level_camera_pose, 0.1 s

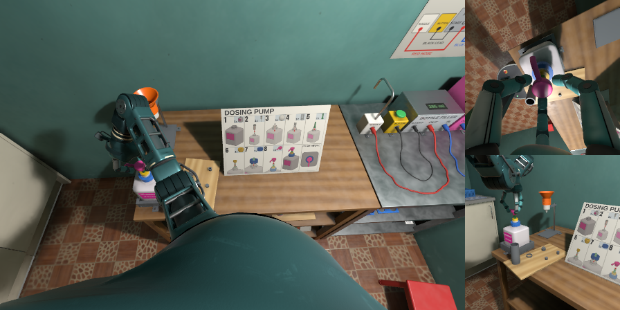R -317 654 367, 0 100 0, 78 1 63, 40, tips 0 -29 152, 24 14 152, -25 14 152. Base. Head 8 58. Camera 878, 0 85 53, 100 0 0
R421664342500600500578501563040t500500500i500500500m500500500 B500500500 E500500

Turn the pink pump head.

R421663342500600500578501563045t500498500i502502500m498501500
